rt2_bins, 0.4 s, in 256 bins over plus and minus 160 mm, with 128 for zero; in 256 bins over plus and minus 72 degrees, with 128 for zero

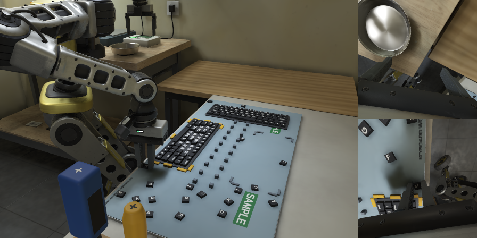R 118 -431 20, 0 0 -100, -85 53 0, 18. L 279 316 236, 0 0 -100, 87 -50 0, 110. Base. Camera -3 -1070 452, 29 86 -43, 95 -32 0

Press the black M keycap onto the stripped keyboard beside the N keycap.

0 128 128 128 128 128 128 220 128 128 128 128 128 128 0 128 128 128
